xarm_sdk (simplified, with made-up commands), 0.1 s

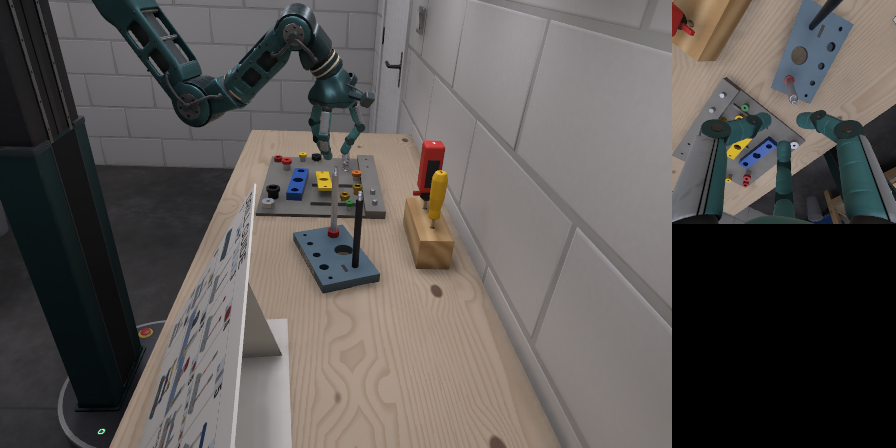R 542 -129 213, 1 0 -100, -98 -19 -1, 36, tips 0 -26 152, 23 13 152, -23 13 152. Base. Camera 499 -1008 547, 6 86 -51, 100 -4 4
arm.set_servo_cartesian([541.7, -129.3, 212.9, -179.7, -0.3, -79.1])
arm.set_gripper_position(205)
arm.move_thumb(0.0, -26.3, 152.0)
arm.move_index(22.5, 13.0, 152.1)
arm.move_middle(-22.6, 13.1, 152.0)
base.move(0.0, 0.0, 0.0)

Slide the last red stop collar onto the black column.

arm.set_servo_cartesian([523.8, -79.4, 199.2, -179.7, -0.3, -66.7])
arm.set_gripper_position(206)
arm.move_thumb(0.0, -26.0, 152.1)
arm.move_index(22.8, 13.7, 152.2)
arm.move_middle(-22.6, 12.7, 151.9)
base.move(0.2, 0.0, 0.0)
